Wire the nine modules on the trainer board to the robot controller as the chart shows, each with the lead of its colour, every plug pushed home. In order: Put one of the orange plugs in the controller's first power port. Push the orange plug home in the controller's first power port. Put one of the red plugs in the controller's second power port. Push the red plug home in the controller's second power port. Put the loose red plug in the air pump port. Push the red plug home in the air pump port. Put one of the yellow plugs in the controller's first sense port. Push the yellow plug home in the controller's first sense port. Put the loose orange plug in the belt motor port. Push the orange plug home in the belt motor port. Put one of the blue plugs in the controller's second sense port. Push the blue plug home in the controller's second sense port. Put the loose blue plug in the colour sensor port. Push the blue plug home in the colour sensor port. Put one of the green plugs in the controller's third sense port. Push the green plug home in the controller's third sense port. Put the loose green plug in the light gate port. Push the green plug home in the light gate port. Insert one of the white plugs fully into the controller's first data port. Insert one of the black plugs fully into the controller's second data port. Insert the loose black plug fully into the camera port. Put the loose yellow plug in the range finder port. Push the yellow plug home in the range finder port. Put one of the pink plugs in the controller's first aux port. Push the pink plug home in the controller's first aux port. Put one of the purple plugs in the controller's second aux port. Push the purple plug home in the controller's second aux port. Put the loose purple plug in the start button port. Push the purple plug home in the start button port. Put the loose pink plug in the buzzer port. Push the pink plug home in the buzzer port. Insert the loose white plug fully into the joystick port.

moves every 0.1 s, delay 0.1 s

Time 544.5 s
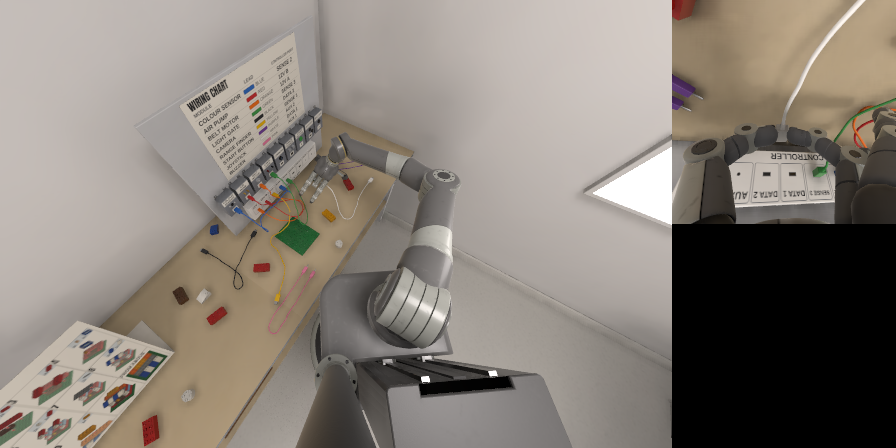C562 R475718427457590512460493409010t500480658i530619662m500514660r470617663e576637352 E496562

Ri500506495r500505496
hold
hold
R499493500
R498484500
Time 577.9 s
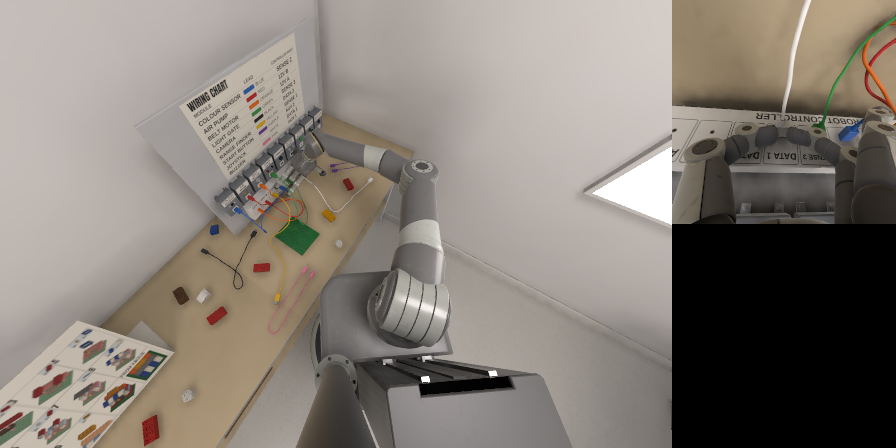C562 R452710430457588520452497413009t500481658i530613667m500513660r470626655e560634359 E496562

R496501501502502499500
R496501501502501499500
R496501501502501499500
R496502501501501500500
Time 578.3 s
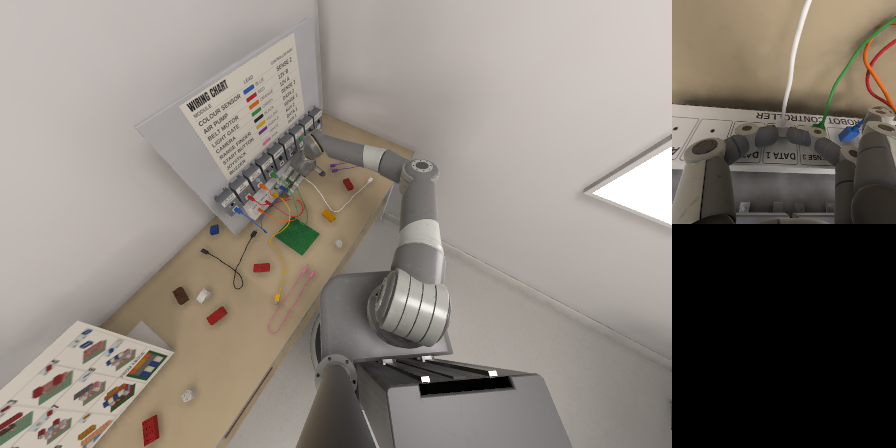C562 R451710430458588522451499413009t500481658i530613666m500513660r470626655e560633359 E496562

R497501502499501501500
R497501502498501502500
R497501502497502502500
R498501501497502502500
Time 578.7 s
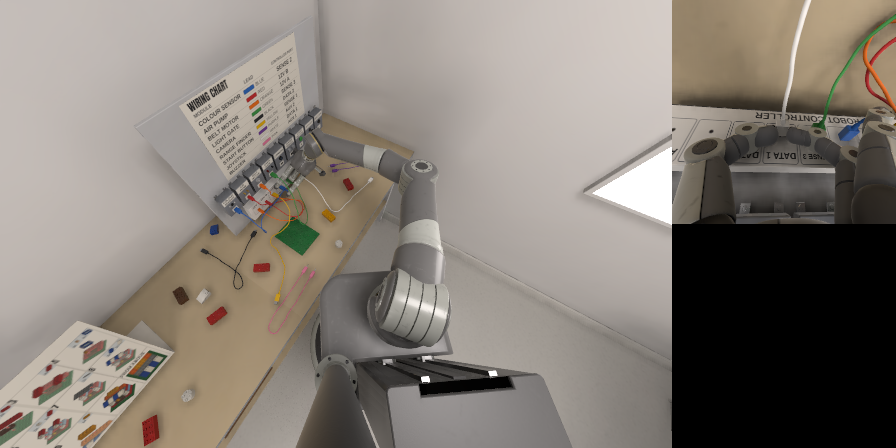C562 R451710430456588520452496413009t500481658i530613666m500513660r470626655e560634359 E496562

hold
hold
R497501501502501499500
hold
